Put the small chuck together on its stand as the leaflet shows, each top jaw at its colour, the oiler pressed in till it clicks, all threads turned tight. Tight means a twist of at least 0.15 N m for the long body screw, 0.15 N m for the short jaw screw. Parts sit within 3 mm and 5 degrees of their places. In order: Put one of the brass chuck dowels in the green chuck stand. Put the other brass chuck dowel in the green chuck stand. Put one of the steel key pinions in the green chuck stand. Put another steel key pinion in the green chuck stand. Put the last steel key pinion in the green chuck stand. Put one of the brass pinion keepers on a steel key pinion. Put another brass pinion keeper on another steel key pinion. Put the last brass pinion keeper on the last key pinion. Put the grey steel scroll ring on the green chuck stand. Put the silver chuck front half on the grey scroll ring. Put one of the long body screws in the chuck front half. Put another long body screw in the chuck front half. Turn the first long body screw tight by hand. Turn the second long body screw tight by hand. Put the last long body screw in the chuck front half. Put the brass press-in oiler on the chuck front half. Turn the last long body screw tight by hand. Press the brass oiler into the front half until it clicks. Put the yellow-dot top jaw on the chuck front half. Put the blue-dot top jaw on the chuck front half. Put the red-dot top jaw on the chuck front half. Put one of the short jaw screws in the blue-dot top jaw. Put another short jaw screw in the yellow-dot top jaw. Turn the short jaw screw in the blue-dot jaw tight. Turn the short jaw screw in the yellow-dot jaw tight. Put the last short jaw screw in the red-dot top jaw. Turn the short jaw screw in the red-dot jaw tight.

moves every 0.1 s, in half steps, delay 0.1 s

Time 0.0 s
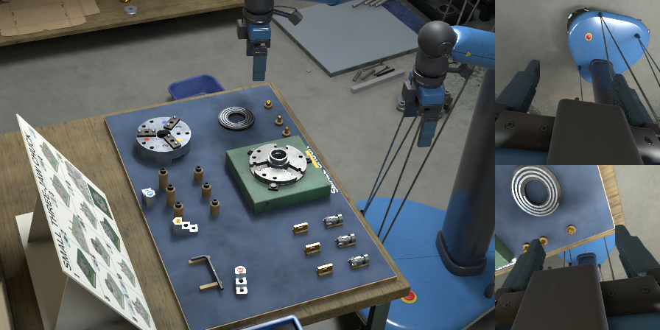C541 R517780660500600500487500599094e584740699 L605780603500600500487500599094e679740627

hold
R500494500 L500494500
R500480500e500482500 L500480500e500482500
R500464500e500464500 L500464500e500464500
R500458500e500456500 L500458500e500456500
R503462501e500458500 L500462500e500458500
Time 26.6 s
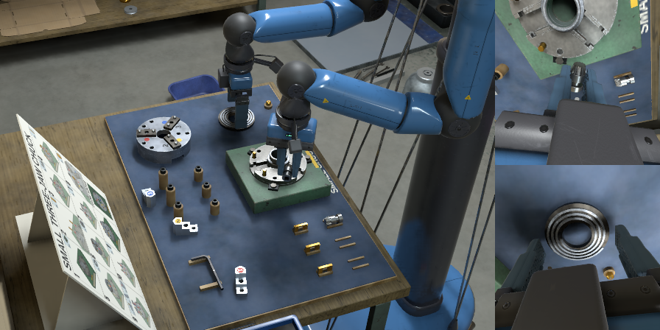C541 R507802642500600500483500598094e581740673 L533786573500600499598500482019e612741568

L451496549500604500500
L454498546501594502500
L464498537503576501500
L476498525502552499500
L488498512500526500500
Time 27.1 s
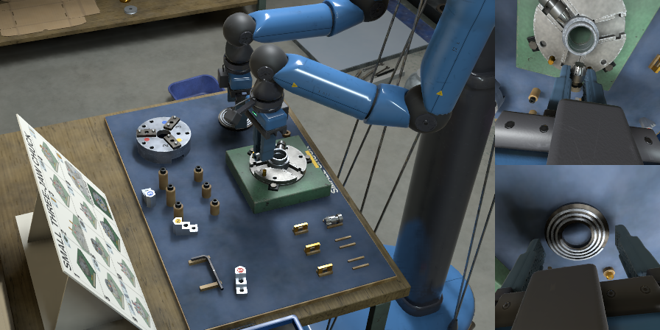C541 R507802643500600500483500598094e581740673 L520785586500600500542500409019e598740571

L497512503501510502500
L500536500
L502538499
L502518499
hold
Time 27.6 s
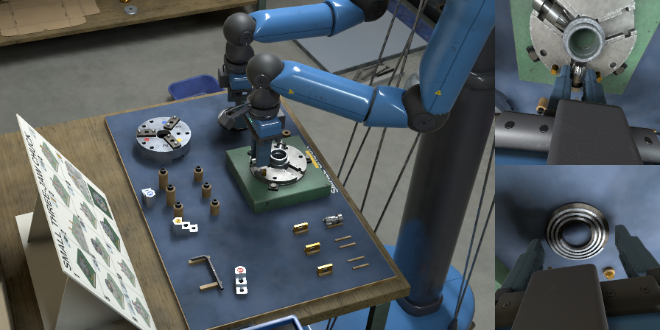C541 R507802642500600500483500598094e581740673 L519791587500600500535500406019e597740571

hold
L501500502
L503502503499500498500
L503502501
L500502500
L500508500
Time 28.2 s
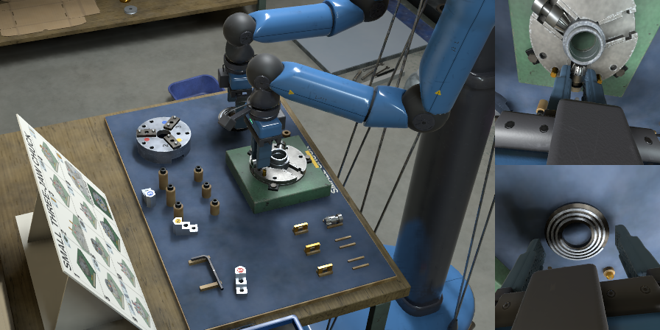C541 R507802642500600500483500598094e581740673 L519792587501600500535500406019e597740571

L500512500
L500512500
L500510500
hold
hold
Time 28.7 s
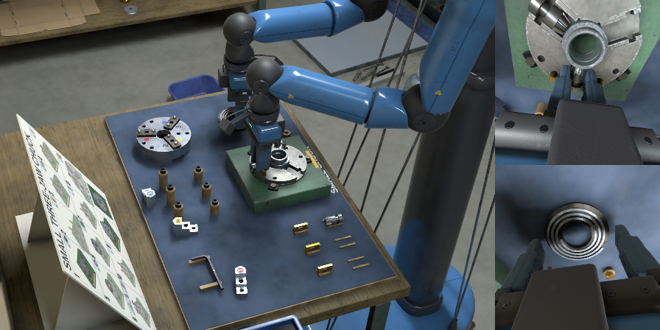C541 R507802642500600500483500598094e581740673 L519794587500600500535500406019e597740571

L500502500500500500510
L500502500500500500509
hold
hold
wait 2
L502490499500498500500
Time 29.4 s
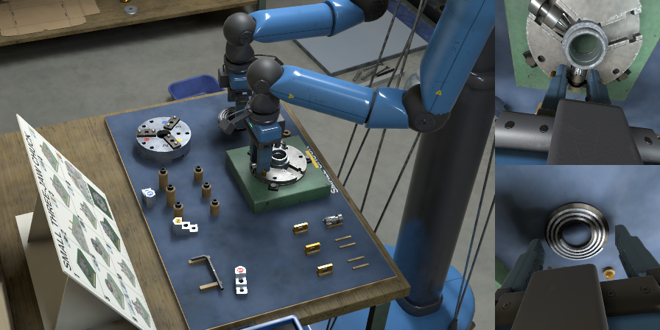C541 R507802643500600500483500598094e581740673 L519794587500600500535500406028e597740571

L502466499
L507458495500484500500
L515474489500462500500
L528490479499438498500
L538496471500416500500
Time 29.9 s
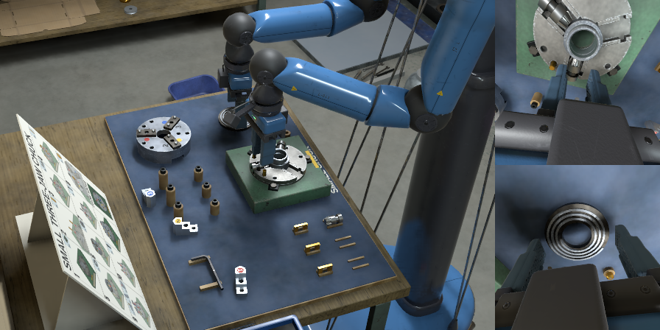C541 R507802643500600500483500598094e581740673 L521788586500600500548500412028e599740570

L542500467500402500500
L544502466500396500500
L544508466500396500500
L544514466499396498500
L542518467499396498500
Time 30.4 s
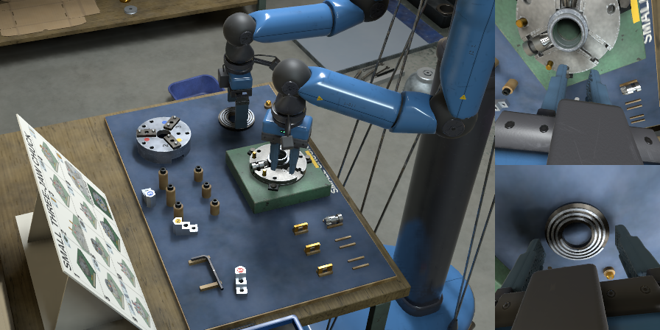C541 R507802642500600500483500598094e581740673 L532788577500600500599500485028e611741568

L542518467498396501500
L544518466498396501500
L544518466500396500500
L544518466500396500500
L544518466500396500500
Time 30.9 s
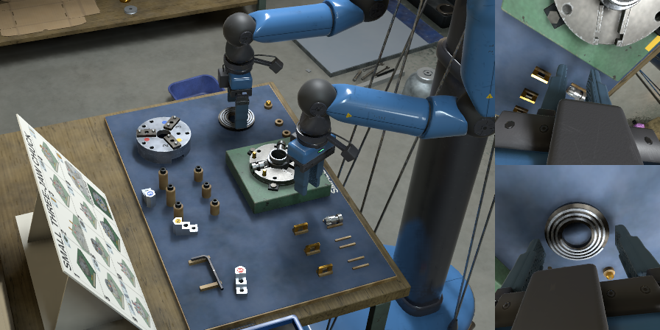C541 R507802642500600500483500598094e581740673 L545793568500600500565500576028e625740569

L542518467500398500500
L540518467499402498500
L535518474499418498500
L525518483500444500500
L513514490498470501500
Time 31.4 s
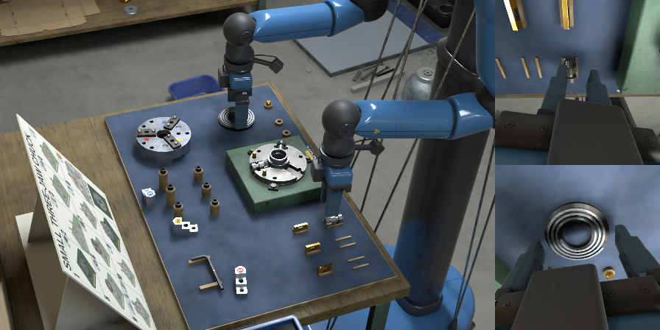C541 R507802642500600500483500598094e581740673 L556798559500600500478500598028e635737573

L505506496498488501500
L500502500500498500500
hold
L500498500
L500502500
